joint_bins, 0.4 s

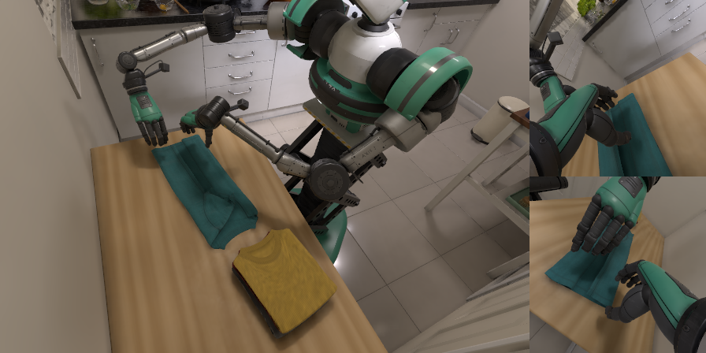R joints 78 51 -79 64 120 -77 -87, 545 -285 863, 0 2 -100, -2 100 2, 57, tips 15 13 124, 21 83 125, 4 86 125, -12 83 121, -28 85 109. L joints 54 -1 -58 81 58 -69 -27, 431 -203 873, 1 -9 -100, -4 99 -9, 70, tips 15 -9 124, 21 -104 125, 4 -85 125, -12 -85 122, -27 -84 109. Torso joints 250. Base. Camera 687 429 1485, -43 -49 -76, -83 55 11

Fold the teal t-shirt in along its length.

124 126 128 127 130 131 126 121 127 123 129 128 128 128 128 123 128 128 124 128 128 124 128 148 121 102 104 146 149 133 163 128 125 128 128 128 128 128 133 128 128 133 128 128 132 128 128 128 128 128
